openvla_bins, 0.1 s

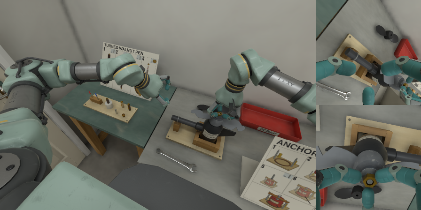R 259 40 597, 0 67 75, -72 -51 46, 23, tips 0 -19 133, 17 9 133, -17 9 132. L 29 -42 602, 53 25 81, 48 -88 -4, 40, tips 0 28 132, 24 -14 133, -24 -14 132. Base. Head 25 48. Camera 700, 0 -67 -75

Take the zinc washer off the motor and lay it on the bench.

128 128 128 128 130 131 41 128 128 128 128 128 128 128 128 128 128 128 128 128 128 128 71 128 128 128 128 128 128 128 128 128 128 128 128 128 128
